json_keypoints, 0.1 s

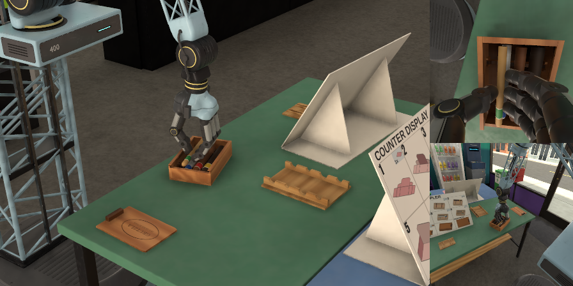R 622 -7 56, -8 -2 -100, 96 26 -8, 7, tips 0 -17 175, 30 13 178, 0 13 178, -30 13 178. Base. Camera 1597 -1249 893, -52 72 -46, 82 57 -4
{"arm": {"points": [631.4, -3.9, 175.5, 608.8, -10.1, 57.0, 634.7, -3.1, 54.8], "thumb": [0.0, -17.0, 175.4], "index": [30.3, 13.3, 178.3], "middle": [0.0, 13.2, 178.4], "ring": [-30.3, 13.2, 178.1]}, "base": [0.0, 0.0, 0.000]}

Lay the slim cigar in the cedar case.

{"arm": {"points": [631.4, -3.9, 178.0, 608.4, -10.1, 59.5, 635.1, -2.9, 57.2], "thumb": [0.0, -17.9, 175.3], "index": [30.3, 14.2, 178.3], "middle": [0.0, 14.1, 178.4], "ring": [-30.3, 14.1, 178.1]}, "base": [-0.1, 0.0, 0.000]}
